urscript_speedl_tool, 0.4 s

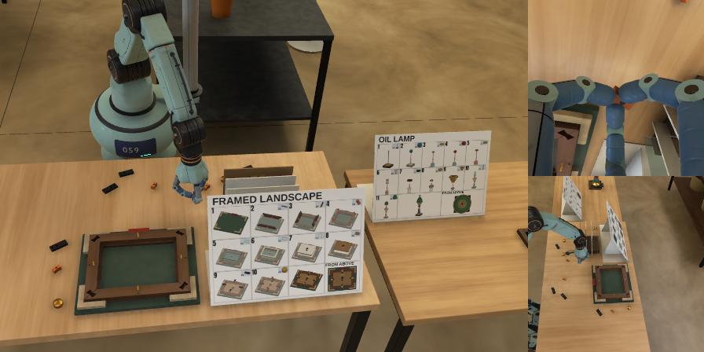R -122 1162 1170, 4 100 -2, 100 -4 -9, 7, tips 0 -10 131, 11 5 132, -11 5 132. Base. Camera 1221, 5 67 74, 100 -8 0

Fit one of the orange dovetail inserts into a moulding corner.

speedl(in_tool([-0.236, -0.035, -0.008, -0.03, -0.01, 1.02]), a=5)
rq_move(255)
set_thumb([0.000, 0.000, 0.000])
set_index([0.000, 0.000, 0.000])
set_middle([0.000, 0.000, 0.000])
set_base([0.000, 0.000, 0.000])
